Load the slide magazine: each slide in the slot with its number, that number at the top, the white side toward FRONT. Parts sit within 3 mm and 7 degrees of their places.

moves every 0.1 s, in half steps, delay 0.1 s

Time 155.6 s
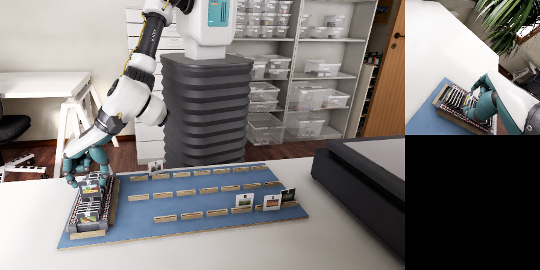C523 R440586385500600500402500481027t515517624i515575625m507543569r490541561l478539556e454547469

hold
hold
hold
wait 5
R500512502
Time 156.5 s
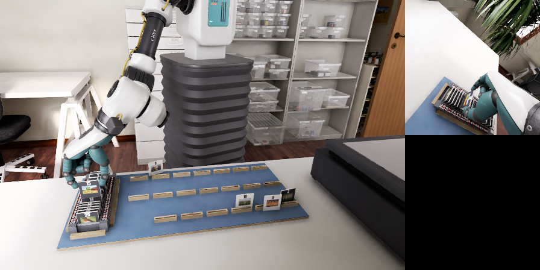C523 R440587385500600500402500481027t515517624i515575625m507543569r490541561l478539556e453547470

R498528500
R498538502
R500536502
R502534502
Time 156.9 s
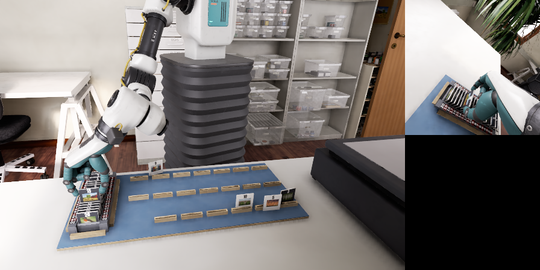C523 R439593385500600500402500481027t515517624i515575625m507543569r490541561l478539556e454548470

R502530502
R500522502
R500514502500502502500
hold
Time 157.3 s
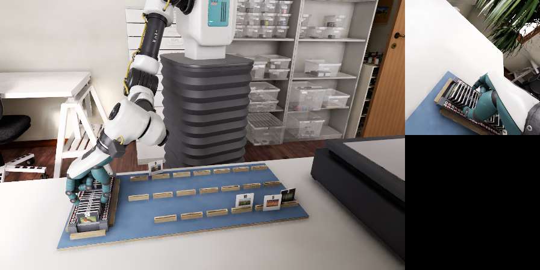C523 R439599385500600500402500481027t515517624i515575625m507543569r490541561l478539556e456548471

R502498502500500500500
hold
hold
Rt500503500i500497499
R500494502t500501500i500499500
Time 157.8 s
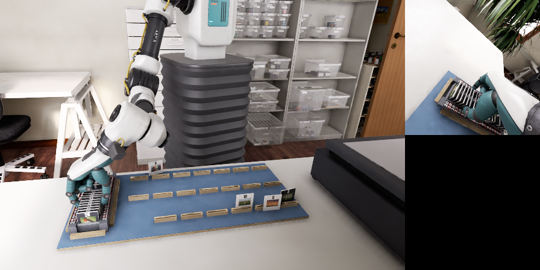C523 R439600385500600500402500481027t515517624i515575625m507543569r490541561l478539556e457548471

R500490502t500499500i500501500
R500486502t500497500i500503500
R502472504t500495500i500505500
R510460503500492500500
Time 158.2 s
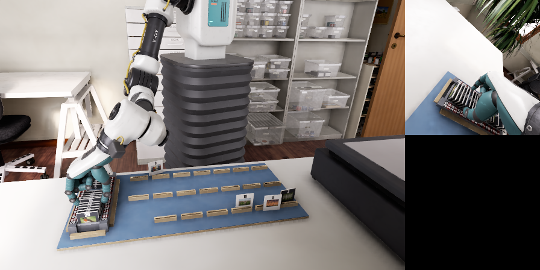C523 R439598385500600500402500481031t515515624i515577625m507543569r490541561l478539556e457548471

R547462505500462500500t500498500i500503500m500500502r500500502l500500502
R589474508500428500500m500500504r500499503
R614484513500412500500
R618490513498408500500m500500503r500500502l501500502
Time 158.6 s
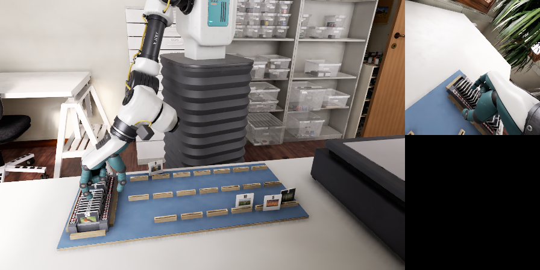C523 R452592386500600501414500449035t514512624i515581625m507543572r490541563l478539557e456551476

R616494511500408500500r500500502
R616496511500408500500
R612496509500412498500l500500501
R610498509500412498500
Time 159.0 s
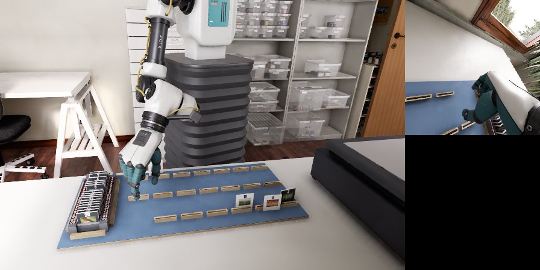C523 R476591388499600500463500407035t514512624i515581625m507543574r490541566l479539559e462556486

R606496508500416498500
R602496508500420498500
R602496508500422498500
R600498509500422498500
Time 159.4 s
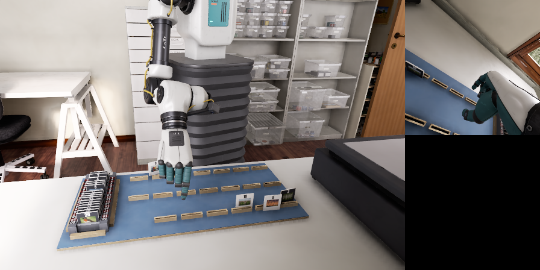C523 R497591389499600500521500402035t515512624i515581625m507543574r490541566l479539560e468558488

R600498509500422498500
R600498509502420498500
R602498508502420500500
R604498508502418500500
